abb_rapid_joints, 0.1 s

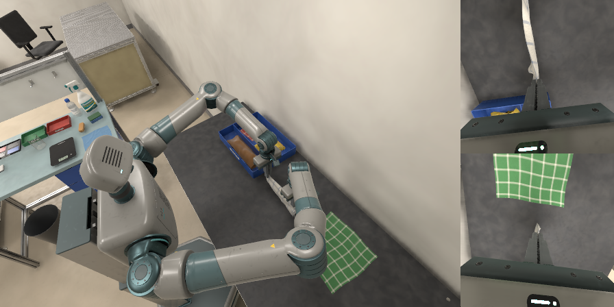R joints 99 20 -112 89 98 -71 -34, 646 -73 135, 1 0 -100, -98 -18 -1, 2. L joints 99 28 -111 100 94 -72 -10, 610 125 128, 0 0 -100, -98 -17 0, 2. Torso joints 751. Base. Camera 320 -497 1150, 12 63 -77, 93 -35 -13
T_ROB_R: MoveAbsJ [98.8,19.7,-111.6,89.2,98.4,-71.5,-33.7], vmax, fine, tool0;
T_ROB_R: g_MoveTo 2.4;
T_ROB_L: MoveAbsJ [98.5,27.9,-111.4,99.6,94.4,-71.5,-10.3], vmax, fine, tool0;
T_ROB_L: g_MoveTo 2.4;
Set_torso [750.9];
Set_base [0.0,0.0,0.0];

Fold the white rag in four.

T_ROB_R: MoveAbsJ [98.5,20.2,-112.3,92.4,95.5,-69.2,-30.3], vmax, fine, tool0;
T_ROB_R: g_MoveTo 0.0;
T_ROB_L: MoveAbsJ [98.2,28.8,-112.5,102.9,90.8,-70.0,-7.0], vmax, fine, tool0;
T_ROB_L: g_MoveTo 0.0;
